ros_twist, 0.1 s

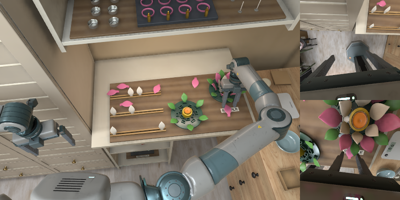R 442 -698 55, -28 7 -96, -23 -97 0, 49. L 344 139 322, 0 0 -100, 0 -100 0, 128. Base. Camera -17 -174 1120, 50 -10 -86, -26 -97 -4

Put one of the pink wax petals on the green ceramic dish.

right_twist: {linear: {x: -0.026, y: 0.001, z: -0.071}, angular: {x: 0.00, y: 0.00, z: 0.00}}
right_gripper: {position: 0.049}
left_twist: {linear: {x: 0.000, y: 0.000, z: 0.000}, angular: {x: 0.00, y: 0.00, z: 0.00}}
left_gripper: {position: 0.128}
cmd_vel: {linear: {x: 0.000, y: 0.000}, angular: {z: 0.00}}
